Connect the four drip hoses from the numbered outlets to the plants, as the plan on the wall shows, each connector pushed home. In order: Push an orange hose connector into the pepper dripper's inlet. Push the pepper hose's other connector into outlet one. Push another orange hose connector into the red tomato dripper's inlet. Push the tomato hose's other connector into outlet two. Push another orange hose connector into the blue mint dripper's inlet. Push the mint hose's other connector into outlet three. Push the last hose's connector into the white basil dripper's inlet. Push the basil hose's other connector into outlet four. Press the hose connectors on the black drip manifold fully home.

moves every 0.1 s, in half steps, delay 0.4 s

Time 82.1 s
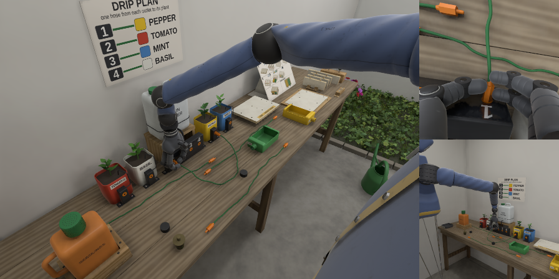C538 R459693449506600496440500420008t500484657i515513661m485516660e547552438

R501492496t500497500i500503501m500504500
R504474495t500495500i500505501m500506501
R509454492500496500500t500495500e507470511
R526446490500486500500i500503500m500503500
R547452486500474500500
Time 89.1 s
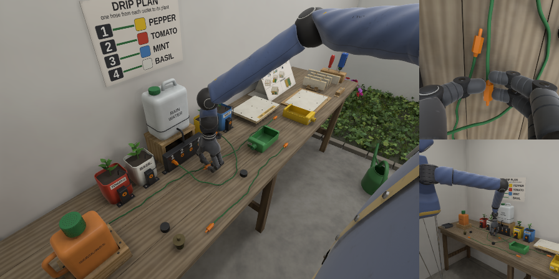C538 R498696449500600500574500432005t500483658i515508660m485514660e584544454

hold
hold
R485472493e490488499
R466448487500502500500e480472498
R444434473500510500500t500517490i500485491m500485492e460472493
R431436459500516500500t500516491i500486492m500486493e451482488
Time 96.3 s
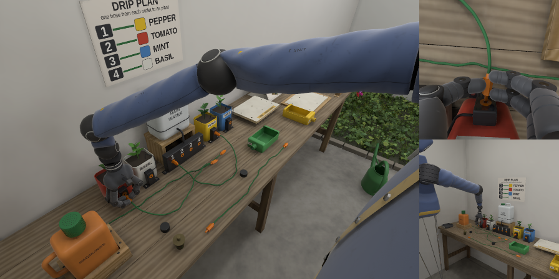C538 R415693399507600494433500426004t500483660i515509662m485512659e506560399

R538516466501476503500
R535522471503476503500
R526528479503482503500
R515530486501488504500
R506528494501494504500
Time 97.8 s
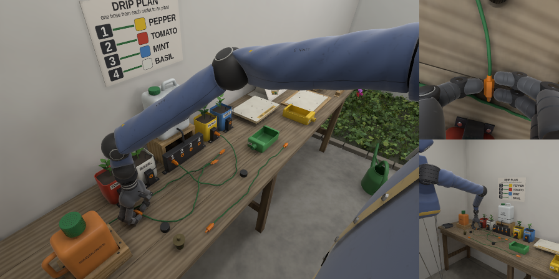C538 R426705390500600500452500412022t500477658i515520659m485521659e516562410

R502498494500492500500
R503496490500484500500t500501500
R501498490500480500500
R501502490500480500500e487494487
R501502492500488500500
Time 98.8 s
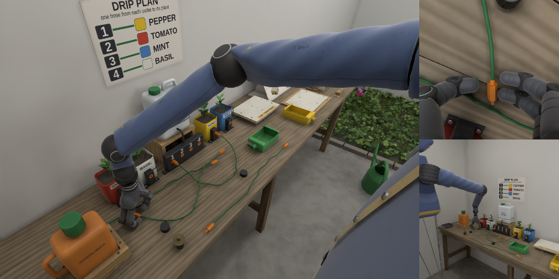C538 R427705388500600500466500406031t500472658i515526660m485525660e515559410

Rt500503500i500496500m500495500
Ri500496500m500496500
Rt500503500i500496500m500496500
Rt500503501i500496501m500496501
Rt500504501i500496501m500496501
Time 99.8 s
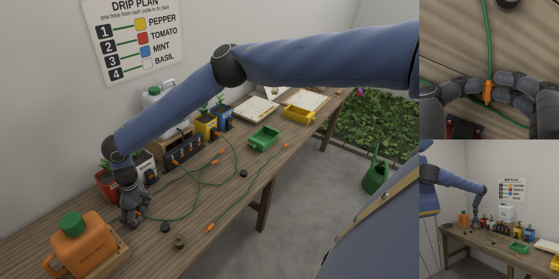C538 R427705388500600500466500406013t500480659i515516660m485516660e515559410

Ri500495500
Ri500495500
Ri500495500
Ri500495500
Rt500506498i500498498m500497498
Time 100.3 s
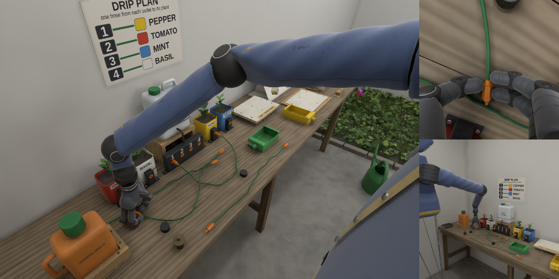C538 R427705388500600500466500406011t500479658i515510660m485516660e515559410

R501500498i500498498m500496499
R501494498t500507498i500497498m500496499
R501484498t500506498m500496499
R501472498t500506498i500495498m500495498
R501464498
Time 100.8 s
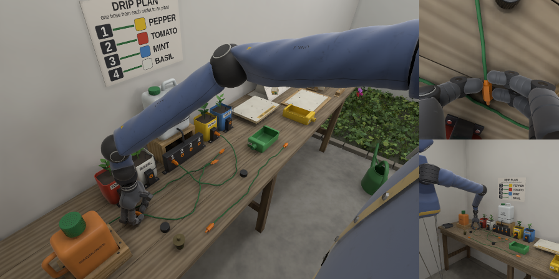C538 R427705388500600500466500406009t500480658i515506660m485516660e515559410

R501466498t500505498
R501472498t500506498i500494497m500495498
R501482498t500506497
Rt500507497i500493496m500494498
Ri500492496m500493497
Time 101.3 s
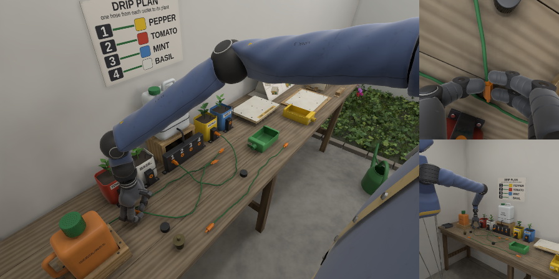C538 R427699388500600500466500406006t500482658i515507661m485514660e516555412

R499498496t500507496i500492495
Rt500508496i500491495m500493496
Rm500492496
Rt500509496
R498490499501506503500i500490494
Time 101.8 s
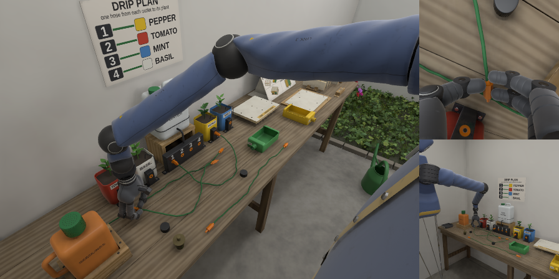C538 R427696388500600500466500406005t500483658i515507661m485514660e516554413

R495474503504520508500t500510495m500491496
R493466508505530510500
R490470511505534510500t500511495i500489494m500490495
R485482514504536508500e503504503
R479492514504536506500t500512494i500488493m500489494
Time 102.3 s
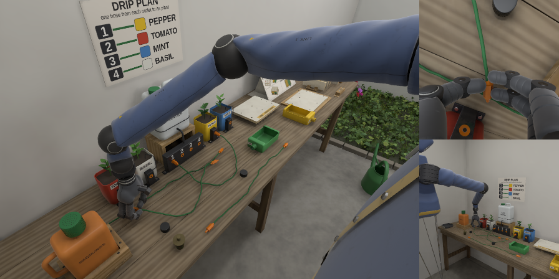C538 R427696388499600500464500407004t500484658i515507661m485514661e517554413

R475500517503530503500
R474510521501520503500t500513493i500487492m500488494
R479512518502510501500t500513492
R491504508502504501500t500514492i500487492m500487493
Ri500486492
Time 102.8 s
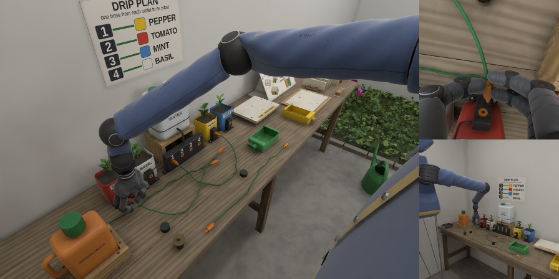C538 R423690392493600506437500422003t500484659i515506662m485514661e520553417

R501496498t500515491i500486491
Rm500486492
hold
Rt500516490i500485490m500485492
hold
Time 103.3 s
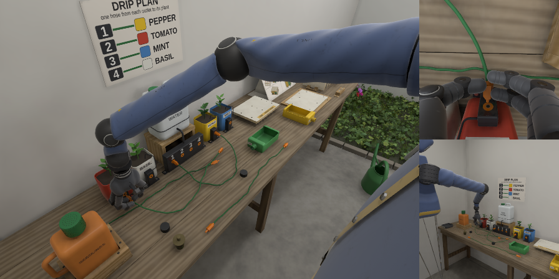C538 R419692396492599507430500429003t500484659i515506662m485514661e518556414

R497496501497496497500
R495496503
R495496503
R495498503
R495498503
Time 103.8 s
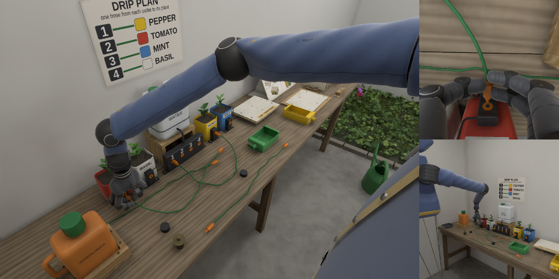C538 R419692396493600507430500428003t500484659i515506661m485513661e518556414

R493498502
R492496504
R490496505
R489496509t500518489i500484490m500484491
R486496512500500500500t500520488i500483489m500483490
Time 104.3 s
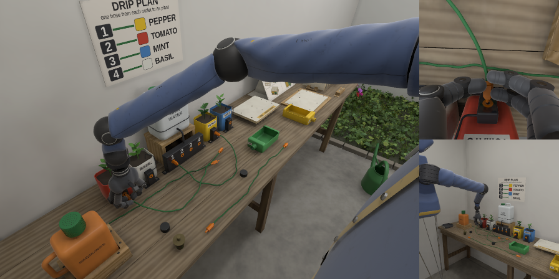C538 R417692398494600506431500428003t500484659i515505661m485513661e517556413

R485496514t500522485i500481487m500481488
R484494516
R485494514t500523484i500480486m500480488
hold
hold
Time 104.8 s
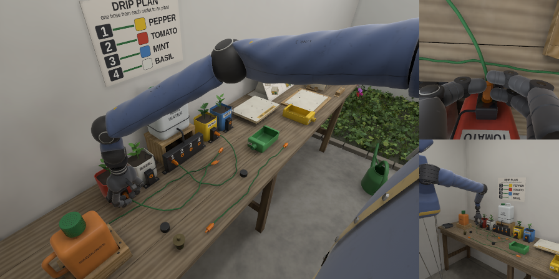C538 R415692399494600505431500427002t500484659i515505661m485513661e515557411

R491496508
R497498503
R500498500
hold
hold
hold
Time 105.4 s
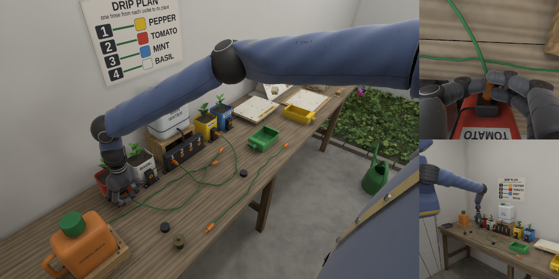C538 R414692400494600505431500427002t500484659i515505661m485513661e515557410

hold
Ri500481487m500480488
Rt500517489i500488490m500486491
Rt500505496i500502496m500496496
Rt500497500i500512499m500504499
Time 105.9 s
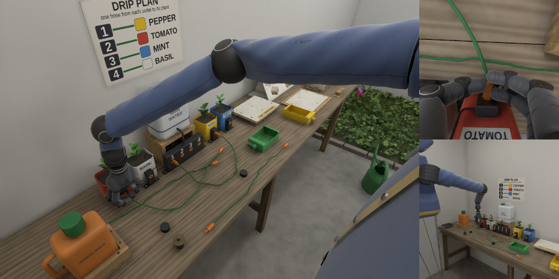C538 R414692400494600506431500427002t500484659i515505661m485513661e515557411

Rt500496500i500512499m500505499
Rt500496500i500510499m500505500
Rt500497500i500504500m500503500
Rt500499500m500501500
R501494496t500496500i500503500m500503500
R503474497t500494500i500505500m500506500
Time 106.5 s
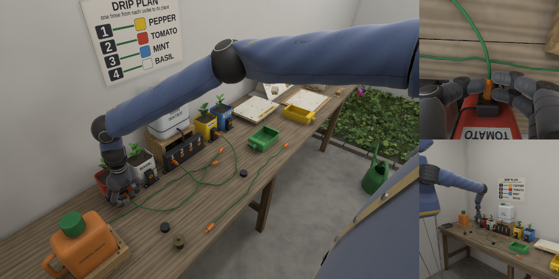C538 R414692400494600506431500427012t500482659i515516660m485517660e515557411

R512454495500502500500i500505500e507472517
R539450502500514500500e527470538
R568458510500528500500e546484553
R584470532500534500500e566494563
R589482548499534497500e571500561
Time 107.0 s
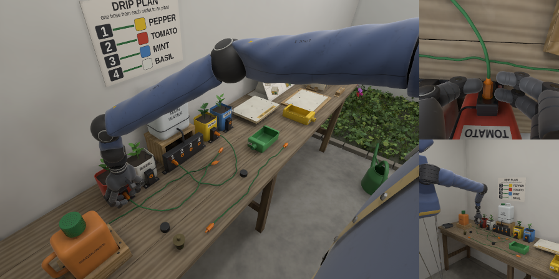C538 R415690400494600506431500428022t500477658i515522660m485521660e516556412

R589492563497534497500e574506558
R582496571495532496500e575504554
R578498576493530496500e571504548
R578498578495528496500
R578498578495528496500
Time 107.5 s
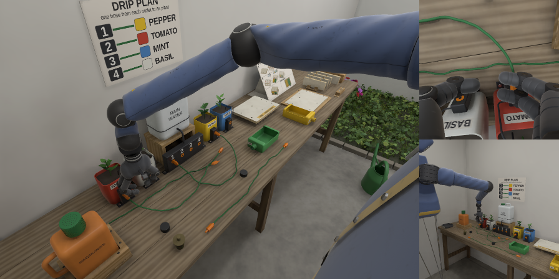C538 R434680408495600507415500448028t500474658i515524660m485525660e535550430

R578500578495528496500
R578498578494528498500e577504536
R578498578494528498500e575500533
R578498578496528499500e572500530
R576498575498528499500
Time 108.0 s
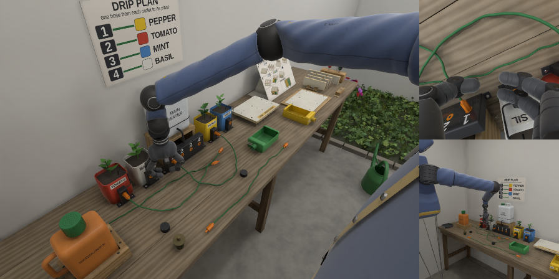C538 R454681426498600504404500471028t500474658i515524660m485525660e552550441

R576496577500528500500
R578498578500528500500
R578498578500528500500e568500518
R578500576501530498500e563496514
R576502575501528498500
